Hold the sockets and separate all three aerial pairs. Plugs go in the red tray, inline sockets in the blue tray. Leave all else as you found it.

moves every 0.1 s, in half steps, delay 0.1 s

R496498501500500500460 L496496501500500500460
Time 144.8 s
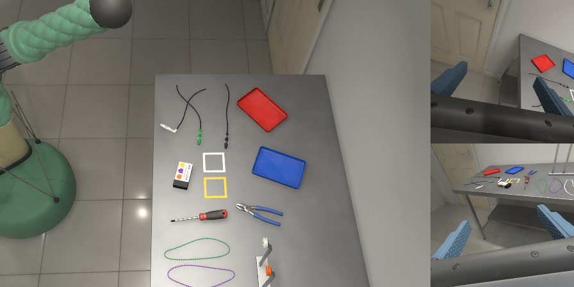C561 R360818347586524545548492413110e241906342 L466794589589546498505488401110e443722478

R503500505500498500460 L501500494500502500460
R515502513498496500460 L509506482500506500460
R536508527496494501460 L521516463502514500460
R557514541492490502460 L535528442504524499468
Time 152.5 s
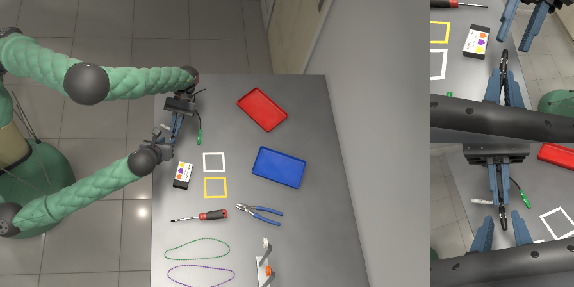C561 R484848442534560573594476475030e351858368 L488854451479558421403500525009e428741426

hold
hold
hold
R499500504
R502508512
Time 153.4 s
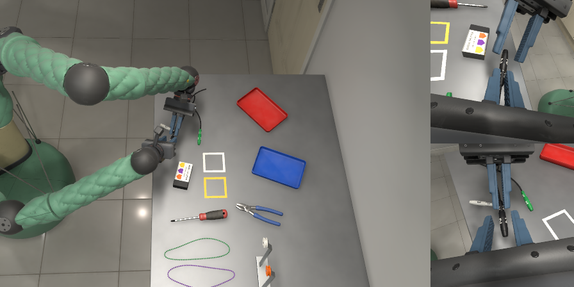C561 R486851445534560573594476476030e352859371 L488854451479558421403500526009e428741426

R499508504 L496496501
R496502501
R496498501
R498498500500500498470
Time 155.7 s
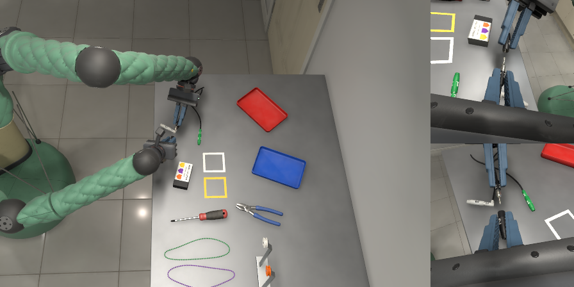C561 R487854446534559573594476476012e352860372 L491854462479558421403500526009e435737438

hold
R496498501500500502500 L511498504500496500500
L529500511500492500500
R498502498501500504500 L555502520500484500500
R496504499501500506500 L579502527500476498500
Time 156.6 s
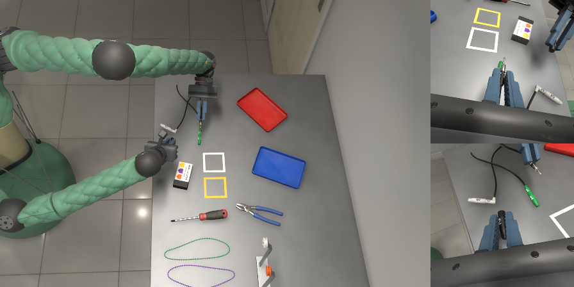C561 R486857446530560574595483475012e353860373 L516855470499557418400500501009e444741448

R493516497503500514500 L614494540500464498500
R495518497503502514500 L612494539500466498500
R493520497502502512500 L612496539500466498500
R493522497502500510500 L612496539500466498500e538540545
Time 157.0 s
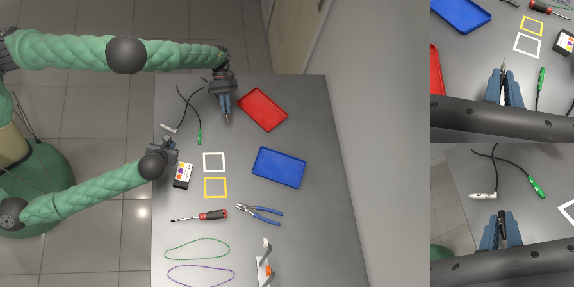C561 R486862445525561575596494473012e353860374 L541855478519557420403500477009e451746457

R495524497502500508500 L614496540498464498500
R496522499501502506500 L610496539498464498500
R496518499 L608502541500466498500
R496518499500500502500 L606512540500468498500
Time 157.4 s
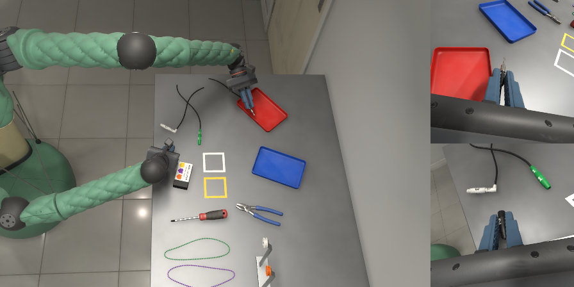C561 R485867445522562576596500473012e353862375 L565856487538556426411500454009e457751465

R498516500 L595528534500470498500
R498512500 L577542529500474498500
R498506498 L549546521500482498500
R496502499 L527544513500490498500e527566523
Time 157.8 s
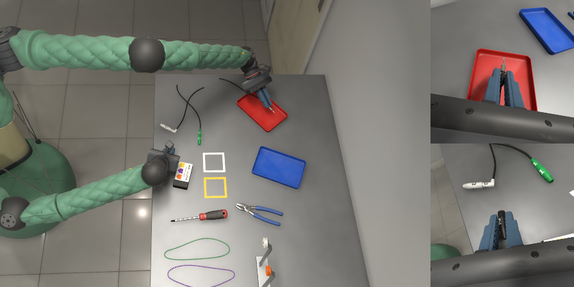C561 R485871445521562576596500473012e352863375 L584864494551556435421500438009e463762472

R496500501 L509532504e520552516
L500518502e512540510
L496508501e509534506
R498496500500500500512 L496502499500500500513e509530506
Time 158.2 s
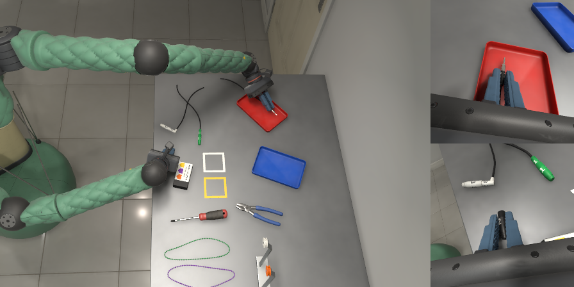C561 R485872445521562576596500473012e352863375 L587870495553556436423500436009e466768474

R498496500e510500520
Re510498518 L498496500
hold
hold
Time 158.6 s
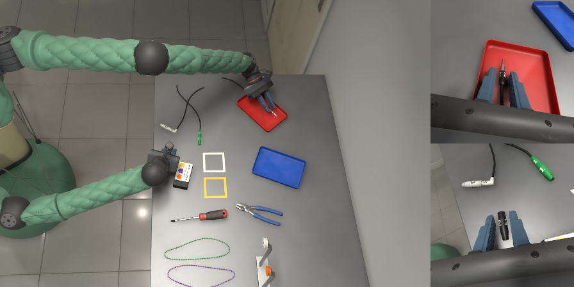C561 R485872445521562576596500473024e352864376 L587871495553556436423500436022e466769474

hold
hold
hold
hold
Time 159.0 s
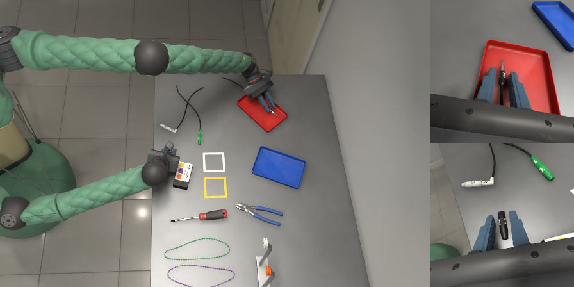C561 R485872445521562576596500473024e352864376 L587871495553556436423500436022e466769474

hold
hold
hold
hold
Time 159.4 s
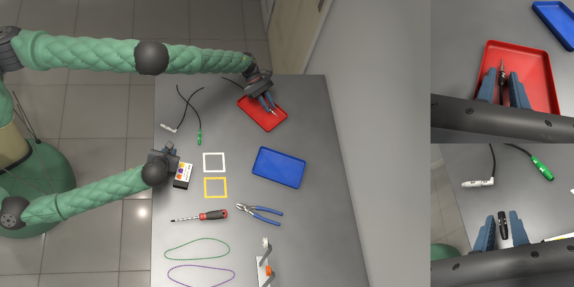C561 R485872445521562576596500473024e352864376 L587871495553556436423500436022e466769474

hold
R496486499 L496484499
R495472497500500498500 L493474497
R490452490499500496500 L480458492502504500500
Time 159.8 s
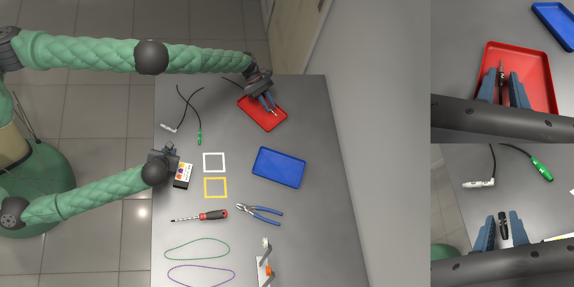C561 R485870445521562576596500473024e352864376 L587870495553555436423500436022e466768474

R481438477498500492500 L464446485502508500500
R467436458497498486500 L443442471502516500500
R456444442494498481506 L421450461502522502508
R450458433494498479500e460516451 L407464455502526502500e480472469
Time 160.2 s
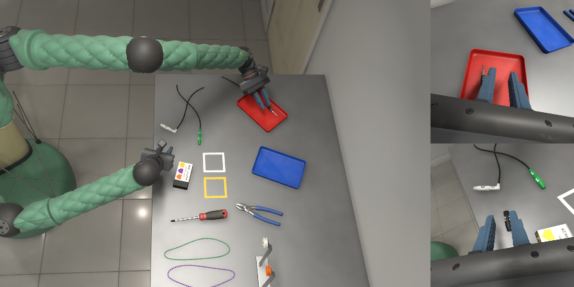C561 R480859438525561575596492474024e350861369 L578860490548556433418501443022e462760469

R450468433496498478500 L398480451502528502500
R461476447496498482500 L394492450502530502500
R472480461497500486500 L389496447502532502500
R484488483 L390498449502532502500
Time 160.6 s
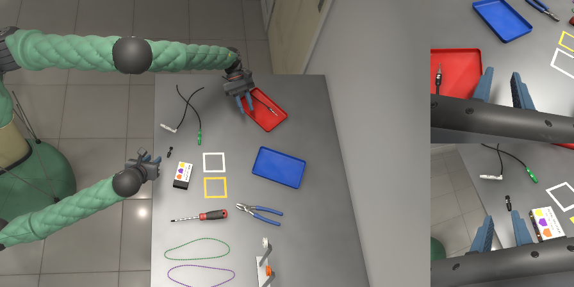C561 R472853425534560573594478475030e339865357 L556856480534558426408502460030e455750461

R493494495500498498500 L390498449502532502500e477492458
L388498449502532502500
L388498449502532502500
L387498447502532502500
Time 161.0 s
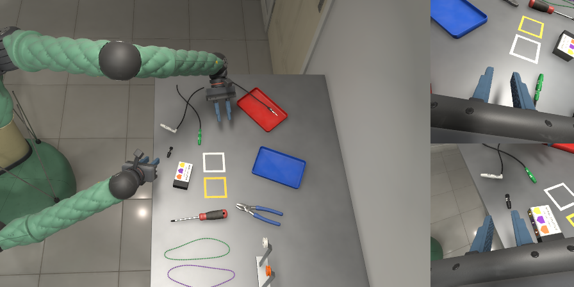C561 R471852424534559573594476476030e338866355 L533856469516560421402502481030e447745450

R496496499 L387498447502532502500
L388498449502532502500
L388500449502532502500e466498452
L390504451502530502500
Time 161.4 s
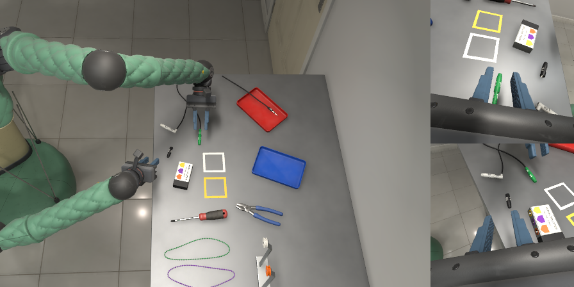C561 R470852423534559573594476476030e337866355 L510856458498561421400502503030e438741439

L395510456502530502500
L406518460502526502500
L426522468502522502500
L451520481500514502500
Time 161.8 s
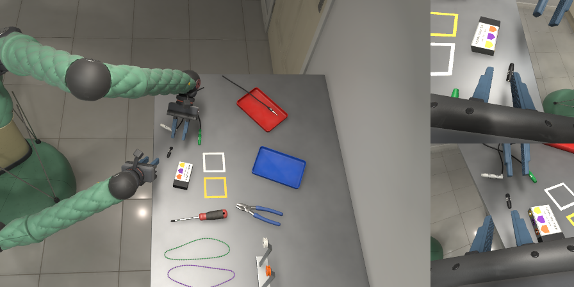C561 R470852423534559573594476476030e338866355 L490859448483563424403501522030e430739429

L476512491500508502500
R498496502 L489504498
hold
L496496501
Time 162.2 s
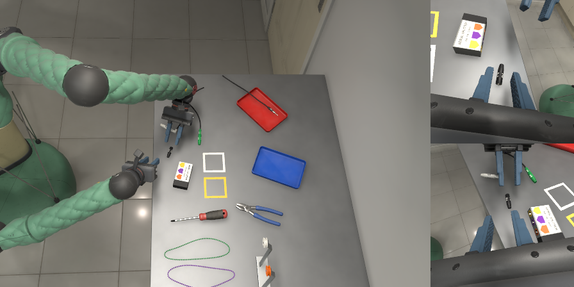C561 R471852423534559573594476476030e338865355 L486862447479563425404500527030e428741425

hold
hold
hold
L497504496
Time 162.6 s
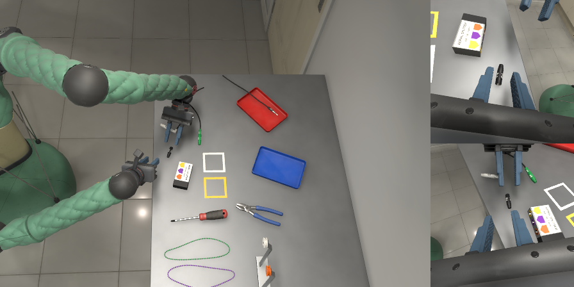C561 R470852423534559573594476476030e338865355 L486862446479563425404500527030e428741425

L496514493
L495524487
L495532485
L493532487500498500500
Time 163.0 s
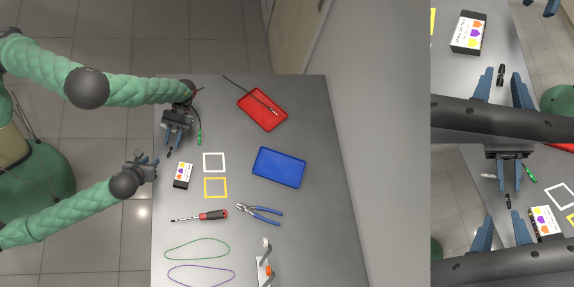C561 R471852423534559573594476476030e338865355 L485866444479563425404500527030e429743424

L494526493
L497512496
L498504500500500498500
hold
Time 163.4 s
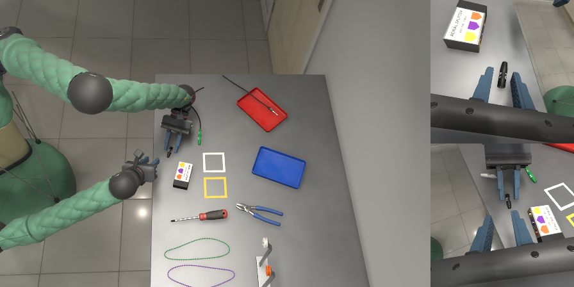C561 R471852423534559573594476476030e338865355 L485872443479563425404500527030e430747423

L496498501
L496496499500500500470
hold
L498496500
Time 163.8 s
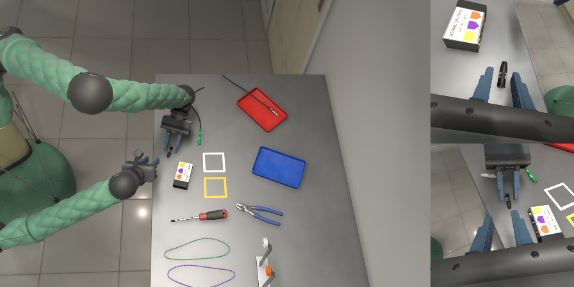C561 R470852423534559573594476476030e338865355 L485872443479562425404500527028e430747423

hold
hold
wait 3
L498486500
L500472500
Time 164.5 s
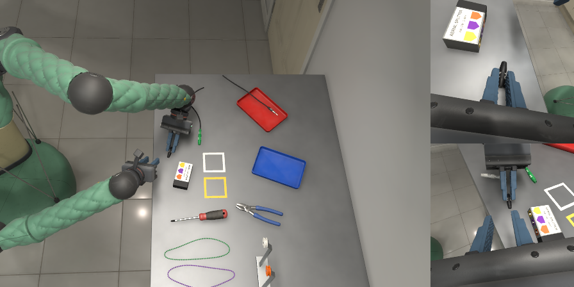C561 R471852423534559573594476476030e338865355 L485872443479562425404500527012e430747423

L514454497500498500500
L531442494500494500500
L557440491498488500500
L579446486498484498500
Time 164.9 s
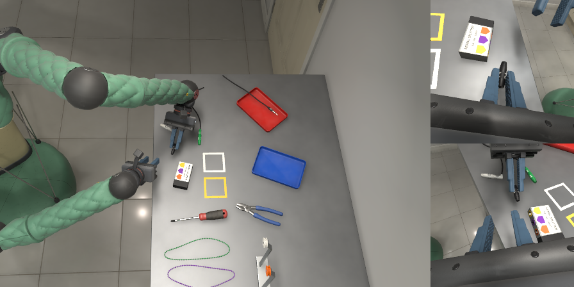C561 R470852423534559573594476476030e338865355 L490862442482563424403500524012e428742424

R498498500 L596460483498480498500
L606474481498478498500e534516526
L612486479498476498500
L615492481498476498500
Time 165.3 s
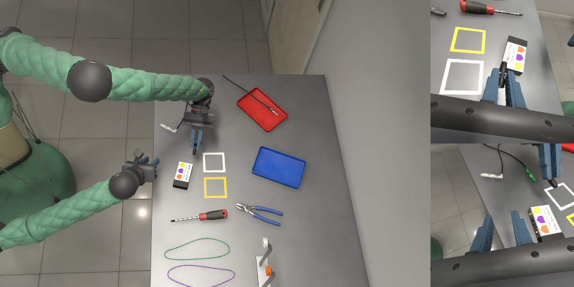C561 R471852423534559573594476476030e338865355 L511856438492561421400500510012e430741429

L614496479498476498500
L616496479498474498500
L616496479498474498500
L616494481498474498500
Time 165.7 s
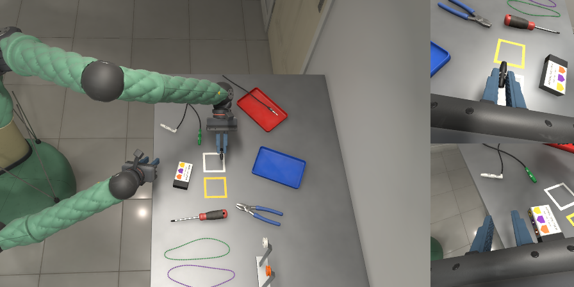C561 R471852423534559573594476476030e338865355 L536855433506560420400500493012e438746433

L615496481497476496500e546556527
L615496481497476496500
L613496481498474498500
L611500482498474498500
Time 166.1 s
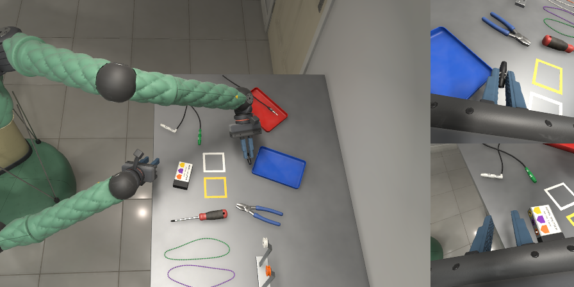C561 R471852423534559573594476476030e338866355 L561855429519559422403500476012e445754439

L611510482498476498500
L603520485498478498500e547606521
L585536489498482498500e539620511
L561546490497486496500
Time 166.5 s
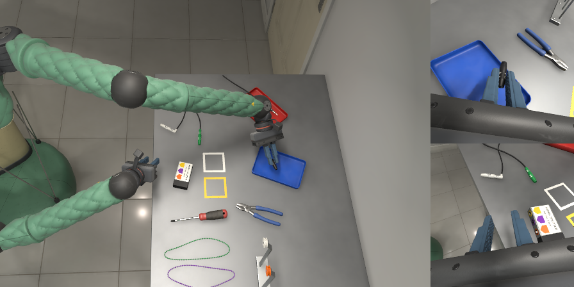C561 R470852423534559573594476476030e337866355 L585859425531558425408500461012e453768443

L534548495497490496500
L514540499
L502526502e514564507
L498512500500498500512e511556502
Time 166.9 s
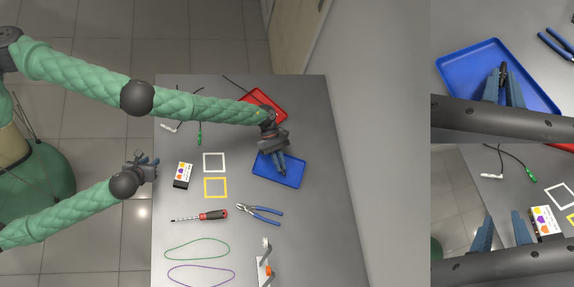C561 R470852423534559573594476476030e337866355 L592869424536557426410500456012e457781444

L496504499e509546502
hold
hold
hold
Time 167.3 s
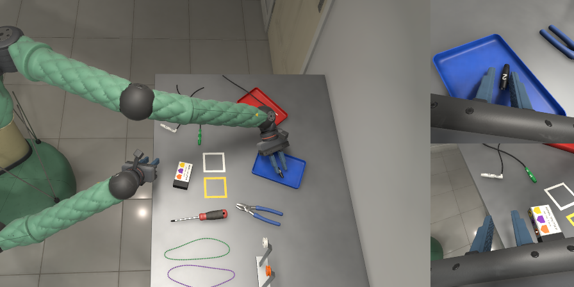C561 R470852423534559573594476476030e337866355 L592870424537557426410500456024e457784443

hold
hold
hold
hold
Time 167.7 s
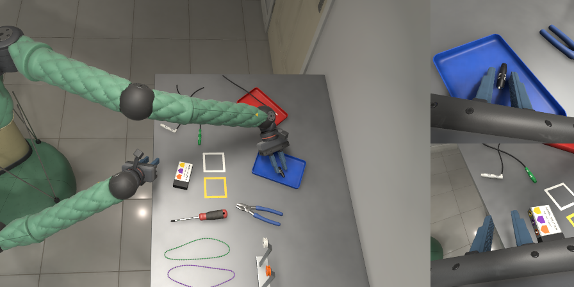C561 R470852423534559573594476476030e337866355 L592870424537557426410500455024e457784443

hold
L494486501
L491472504500502500500
L478456511502504500500
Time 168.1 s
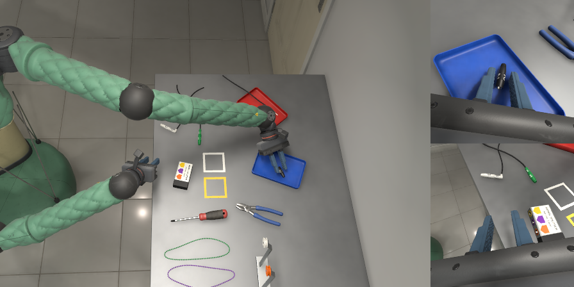C561 R471852423534559573594476476030e337866355 L592869424536557426410500456024e457784443

L460446522502508500500
L437444533500512500500
L419452545500514500506
L406468552502518502500
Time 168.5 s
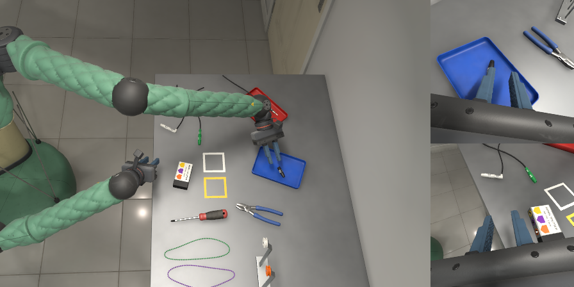C561 R470852423534559573594476476030e337866355 L582859430532557424408500461024e454774440

L399484555502520502500e489474496
L399494557502520502500e494482499
L395496558502520502500e493486497
L394498560502520502500e493490495
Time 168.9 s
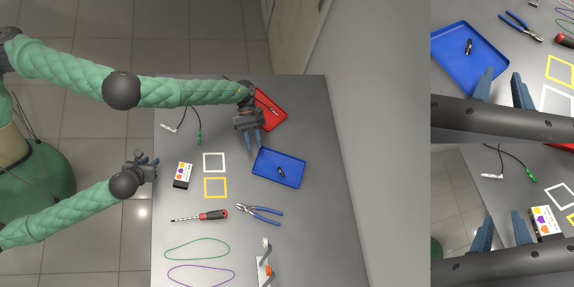C561 R470852423534559573594476476030e338866355 L561856441522558422404501474030e448763437

L395498558502522502500e498494500
L393498558502522502500e498496498
L395498558500520502500
L394504560500520502500
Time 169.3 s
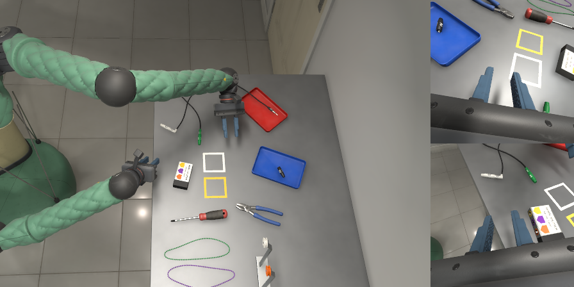C561 R470852423534559573594476476030e338866355 L540856453511559420401501488030e445756436

L399510557502520500500
L407518553502520500500
L421524544502516502500
L447522529500512502500
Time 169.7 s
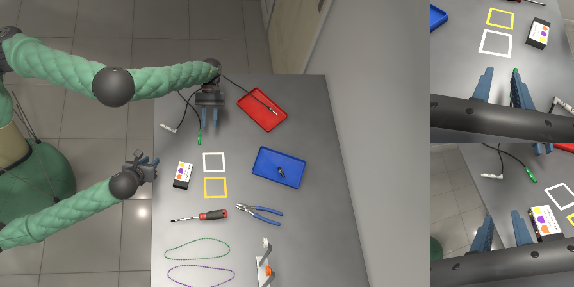C561 R470852423534559573594476476030e338866355 L520859465500560420400501500030e444755435

L467518519
L484508509500504502500
L493500504
hold
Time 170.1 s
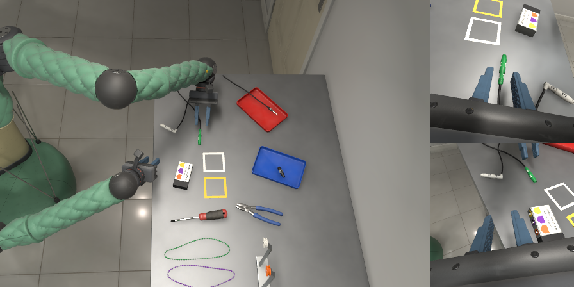C561 R471852423534559573594476476030e338866355 L514863468496560420400500505030e445758435

hold
L497504496
L496514493
L495526487500498500500
L495532485
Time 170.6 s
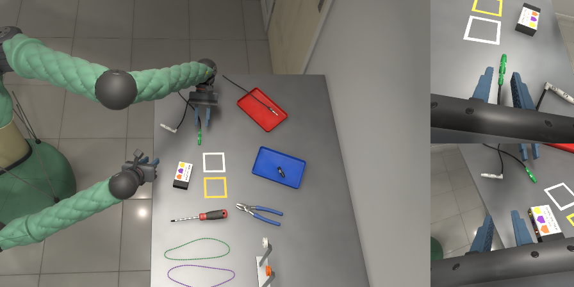C561 R470852423534559573594476476030e338866355 L514864467496560420400500505030e445759435

L494530489
L494522493
L495512497
L498502498
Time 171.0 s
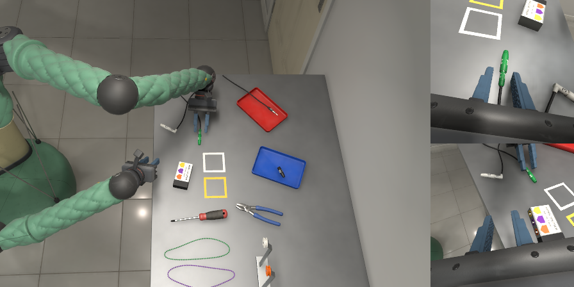C561 R471852423534559573594476476030e338866355 L514871465497560420400500504030e446763433

L498498500
L498496500500498498470
hold
L496498501500500500500
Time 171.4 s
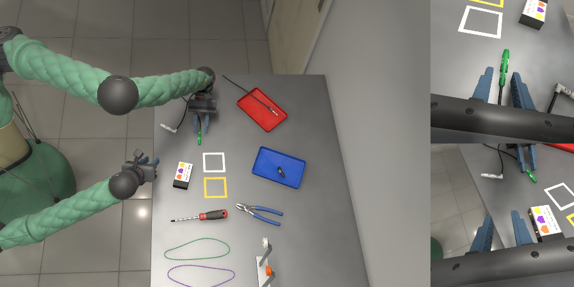C561 R470852423534559573594476476030e338866355 L514872464497560420400500504030e446763433

L498498500
hold
hold
hold
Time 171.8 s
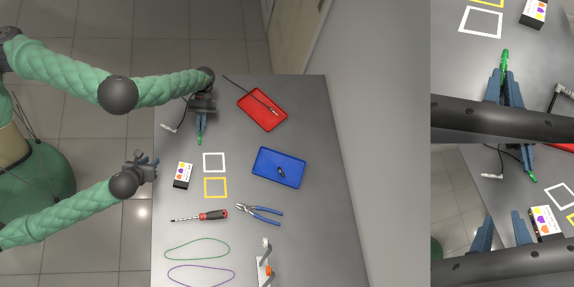C561 R470852423534559573594476476030e338866355 L514872464497560420400500504008e446763433

hold
R501496506 L496488501
R507494515 L491476498
R516490527 L482454491502504500500
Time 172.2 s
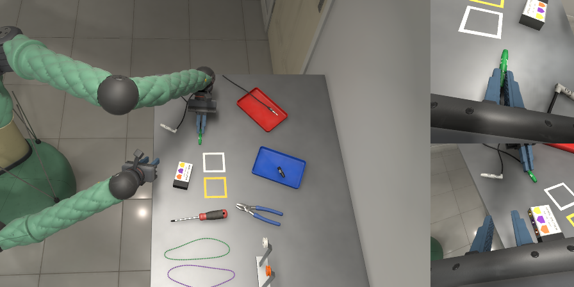C561 R471852424534559573594476476030e338865355 L514872464497560420400500504008e446763433

R524486536 L466438484500508500500
R529484543 L445434472500512500500
R531486545 L430440465500516500500e460444484
R532484549 L418452457500520500500e458432494
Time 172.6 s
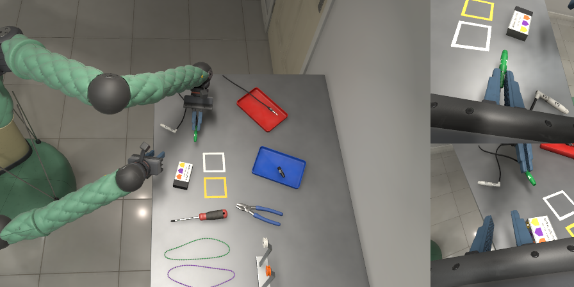C561 R476851430534560573594476476030e343862360 L507861461494561421400500508009e439755429

R531486545 L416468458500522500500e460456486
R526488538 L430480465500520500500e468488472
R517490525 L447486472500516500500
R508494511 L471494486
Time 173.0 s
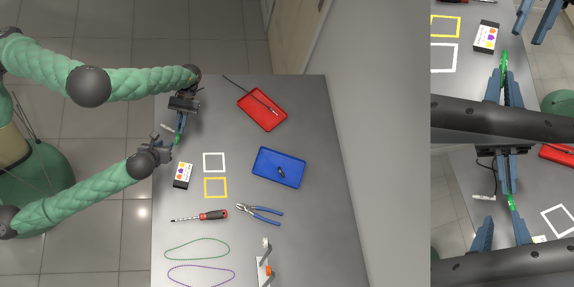C561 R483848440534559573594476476030e350858367 L491854453483561422402501522009e429743425

R501496506
hold
hold
R497500507
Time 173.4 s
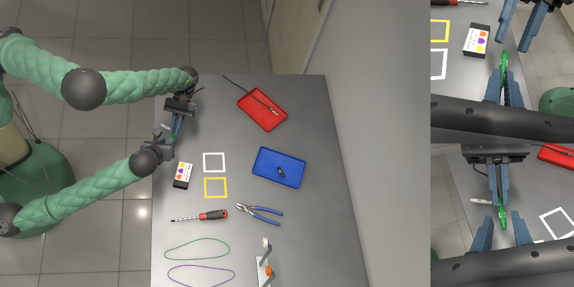C561 R485848441534559573594476476030e351857368 L488854451480561423403501525009e427742423

R500506512502500500500
R504514520504498499500
R507520523504496499500e511504522
R506520519e508494511
